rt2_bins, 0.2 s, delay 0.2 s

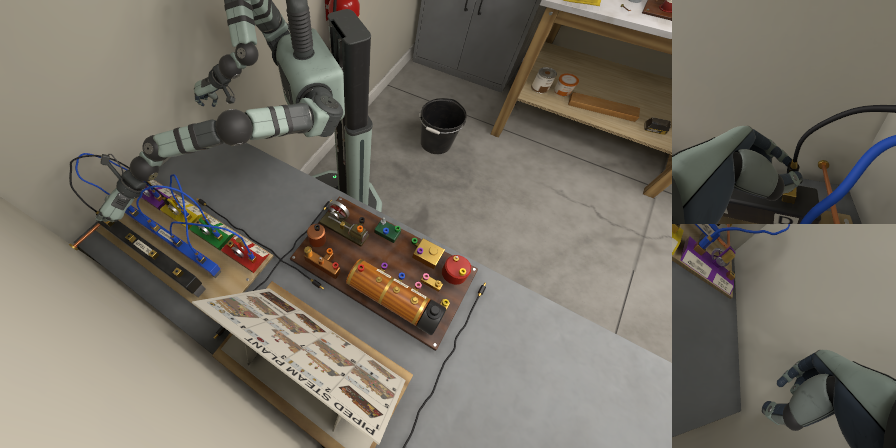R 401 -91 157, 11 -28 -96, 94 -27 18, 13, tips 13 21 104, 13 57 105, 6 36 62, -8 34 55. L 776 255 166, 71 -38 -60, -45 -89 2, 3, tips 13 -28 104, 13 -50 105, 6 -38 52, -9 -36 47. Base. Camera 314 1029 994, -15 -49 -86, -93 37 -5

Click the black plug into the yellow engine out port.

0 128 128 128 128 128 128 214 128 128 128 128 128 128 128 128 128 128 128 128 128 128 123 128 128 128 254 128 128 128 128 128 128 128 128 128 128 128 128 128 128 128
